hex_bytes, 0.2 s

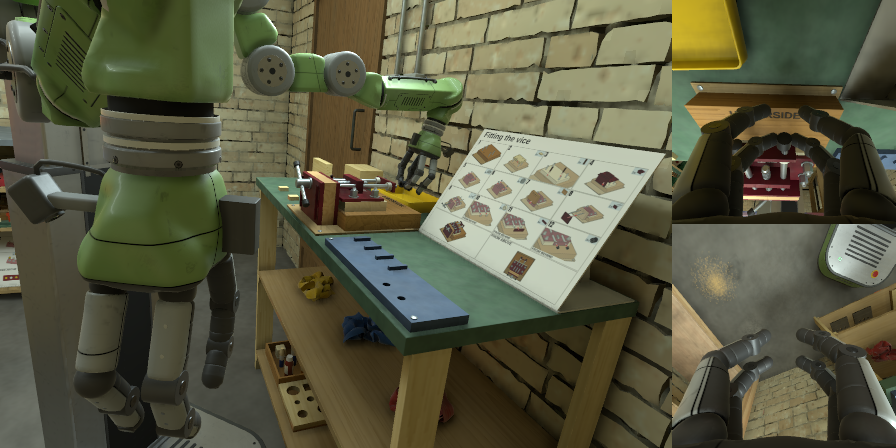R -92 191 227, 0 100 0, 6 0 100, 27, tips 18 -22 147, 18 22 147, -18 22 147, -18 -22 147. L 219 205 1092, -28 95 -10, 36 1 -93, 30, tips 18 23 146, 18 -23 147, -18 -13 144, -18 15 145. Base. Camera 1153, 2 29 96, 100 -8 0

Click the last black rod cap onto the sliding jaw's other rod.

8068007FE800800800C898008008008008008008008008008008008007E480781F8047F6803C34800800800800800800800800800800800800800800800
